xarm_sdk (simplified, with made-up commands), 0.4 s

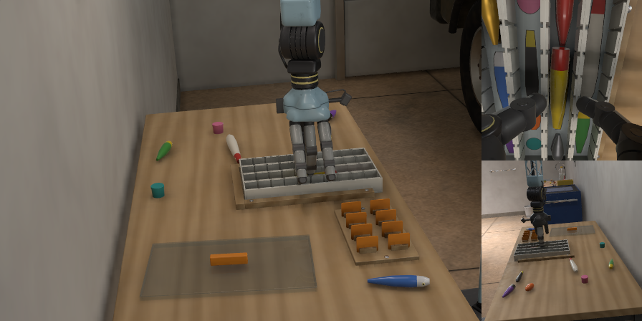R 527 -138 63, 1 3 -100, 39 92 3, 36, tips 0 -31 176, 30 123 158, 0 29 178, -30 122 159. Camera 1320 1208 723, -39 -84 -38, -89 45 -7
arm.set_servo_cartesian([527.1, -137.7, 62.6, 178.1, 0.0, 157.1])
arm.set_gripper_position(203)
arm.move_thumb(0.0, -31.1, 175.8)
arm.move_index(30.3, 123.0, 158.1)
arm.move_middle(0.0, 28.6, 178.3)
arm.move_ring(-30.3, 122.5, 158.8)

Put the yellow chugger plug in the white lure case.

arm.set_servo_cartesian([527.7, -137.7, 65.4, 178.1, 0.0, 159.8])
arm.set_gripper_position(263)
arm.move_thumb(0.0, -37.7, 175.8)
arm.move_index(30.3, 123.7, 157.4)
arm.move_middle(0.0, 35.3, 178.3)
arm.move_ring(-30.3, 124.7, 156.8)
